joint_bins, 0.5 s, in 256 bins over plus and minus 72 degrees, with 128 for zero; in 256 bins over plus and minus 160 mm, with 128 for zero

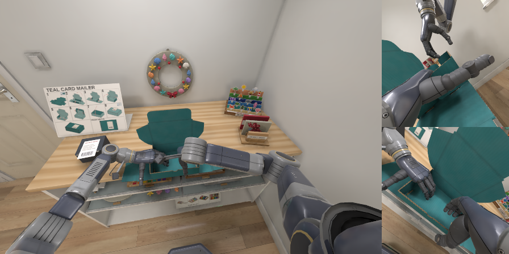R joints 26 61 -82 110 35 -94 68, 438 -30 907, -10 2 -99, 99 9 -10, 60, tips 15 10 124, 21 84 125, 4 84 126, -13 85 121, -28 87 109. L joints 39 49 -69 54 113 -77 -98, 512 93 813, 2 -48 -88, 6 87 -48, 59, tips 123 -19 41, 21 -93 126, 6 -94 125, -13 -91 122, -33 -89 109. Torso joints 561. Base. Camera 115 -12 1430, 73 -11 -67, -15 -99 0

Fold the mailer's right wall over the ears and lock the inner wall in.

178 124 113 156 135 159 88 159 128 128 128 128 128 128 128 128 128 128 128 128 128 128 128 128 128 128 128 128 128 128 118 128 128 128 128 128 128 128 128 128 128 128 128 128 128 128 128 128 128 128
